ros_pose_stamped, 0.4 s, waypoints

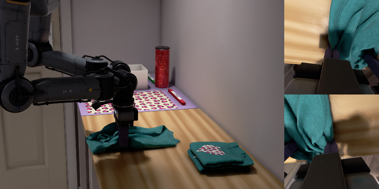R 301 -38 32, -1 5 -100, 18 -98 -5, 4. L 289 104 28, 1 -5 -100, 16 -99 5, 7. Base. Camera 298 -1395 595, 5 96 -28, 100 -5 1
right_pose: {position: {x: 0.3007, y: -0.0381, z: 0.0316}, orientation: {x: -0.996, y: -0.089, z: 0.003, w: 0.023}}
right_gripper: {position: 0.0038}
left_pose: {position: {x: 0.2892, y: 0.1035, z: 0.0283}, orientation: {x: 0.996, y: 0.081, z: 0.001, w: 0.025}}
left_gripper: {position: 0.0066}
base: {forward: 0.0000, left: 0.0000, turn_left: 0.000}

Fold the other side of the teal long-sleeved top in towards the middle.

right_pose: {position: {x: 0.2977, y: -0.0234, z: 0.0343}, orientation: {x: -0.995, y: -0.089, z: 0.005, w: 0.049}}
right_gripper: {position: 0.0000}
left_pose: {position: {x: 0.2902, y: 0.0944, z: 0.0300}, orientation: {x: 0.995, y: 0.081, z: 0.000, w: 0.051}}
left_gripper: {position: 0.0060}
base: {forward: 0.0000, left: 0.0001, turn_left: 0.000}
